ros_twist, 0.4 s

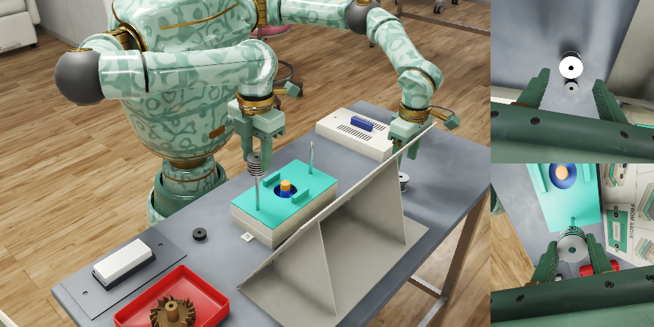R 482 -174 999, 0 1 -100, 100 0 0, 39. L 636 179 887, 0 0 -100, -5 -100 0, 62. Base. Camera 1017 -724 1536, -59 57 -58, 71 70 -3

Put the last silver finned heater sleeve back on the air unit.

right_twist: {linear: {x: 0.000, y: 0.000, z: 0.000}, angular: {x: 0.00, y: 0.00, z: 0.00}}
right_gripper: {position: 0.029}
left_twist: {linear: {x: 0.002, y: 0.004, z: -0.012}, angular: {x: 0.00, y: 0.00, z: 0.04}}
left_gripper: {position: 0.062}
cmd_vel: {linear: {x: 0.000, y: 0.000}, angular: {z: 0.000}}
